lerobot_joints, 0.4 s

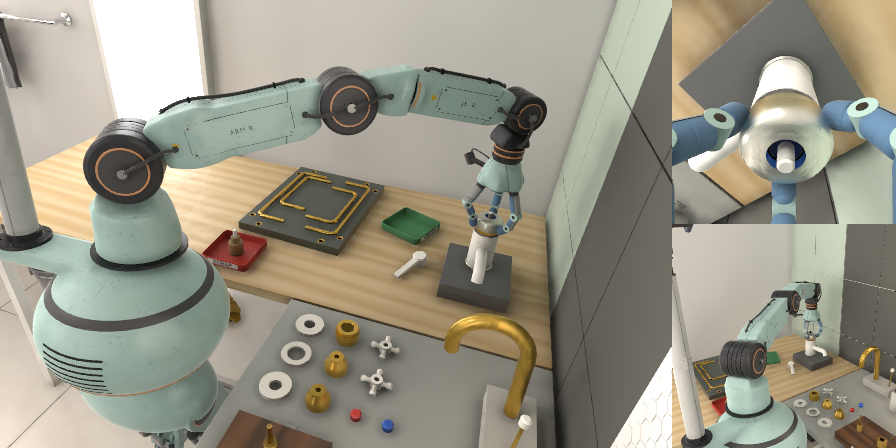R joints 61 68 30 5 80 8, 332 -616 159, -1 2 -100, 35 -94 -2, 52, tips 0 -33 146, 31 18 146, -29 17 146. Torso joints 301. Base. Camera -609 -526 696, 81 22 -54, 29 -96 4
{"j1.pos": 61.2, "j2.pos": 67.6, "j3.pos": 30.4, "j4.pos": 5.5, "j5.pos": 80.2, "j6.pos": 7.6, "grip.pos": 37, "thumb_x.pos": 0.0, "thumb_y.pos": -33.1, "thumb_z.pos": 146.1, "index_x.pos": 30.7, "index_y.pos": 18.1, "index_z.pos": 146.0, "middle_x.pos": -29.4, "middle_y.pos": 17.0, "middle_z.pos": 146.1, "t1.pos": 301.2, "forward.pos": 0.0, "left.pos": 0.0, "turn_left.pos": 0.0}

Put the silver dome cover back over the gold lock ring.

{"j1.pos": 61.1, "j2.pos": 68.0, "j3.pos": 31.3, "j4.pos": 5.5, "j5.pos": 78.8, "j6.pos": 7.5, "grip.pos": 26, "thumb_x.pos": 0.0, "thumb_y.pos": -18.5, "thumb_z.pos": 141.4, "index_x.pos": 11.8, "index_y.pos": 6.7, "index_z.pos": 138.7, "middle_x.pos": -9.7, "middle_y.pos": 5.5, "middle_z.pos": 138.4, "t1.pos": 301.2, "forward.pos": 0.0, "left.pos": -0.1, "turn_left.pos": 0.0}
